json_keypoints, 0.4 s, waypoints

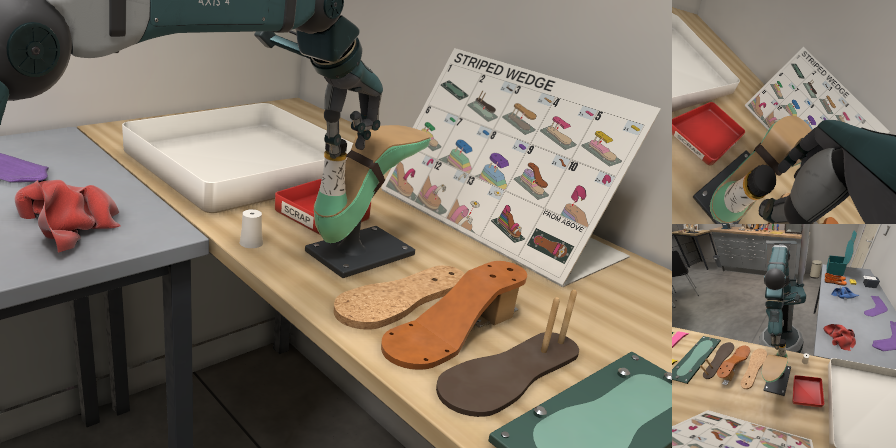R 771 -92 1000, 1 4 -100, 98 -20 0, 23, tips 14 19 125, 15 71 125, 6 44 74. Camera -37 -565 1326, 77 46 -44, 54 -84 8
{"arm": {"points": [769.4, -96.2, 1119.7, 749.4, -87.6, 999.8, 791.8, -96.2, 999.9], "thumb": [14.0, 19.4, 124.6], "index": [15.4, 71.4, 125.4], "middle": [5.8, 43.9, 74.1]}}

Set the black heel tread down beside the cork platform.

{"arm": {"points": [763.1, -85.4, 1118.9, 747.8, -67.9, 999.5, 786.5, -78.7, 999.7], "thumb": [14.8, 22.4, 124.0], "index": [15.0, 71.1, 125.5], "middle": [5.7, 43.9, 74.2]}}
